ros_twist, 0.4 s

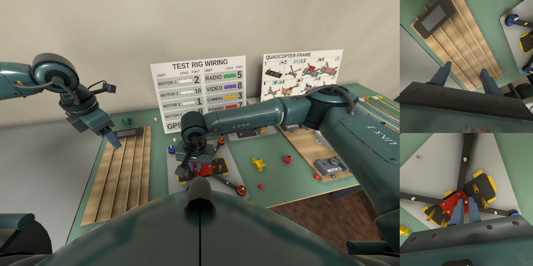R 337 16 35, 0 0 -100, 14 99 0, 12. L 376 286 149, 1 0 -100, -58 -81 0, 68. Base. Head 0 48. Camera 108 0 475, 67 0 -74, 0 -100 0

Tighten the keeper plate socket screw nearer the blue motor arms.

right_twist: {linear: {x: 0.001, y: 0.000, z: 0.000}, angular: {x: 0.00, y: 0.00, z: 2.24}}
right_gripper: {position: 0.012}
left_twist: {linear: {x: 0.000, y: 0.000, z: 0.000}, angular: {x: 0.00, y: 0.00, z: 0.00}}
left_gripper: {position: 0.068}
cmd_vel: {linear: {x: 0.000, y: 0.000}, angular: {z: 0.000}}
head: {pan: 0.00, tilt: 0.00}
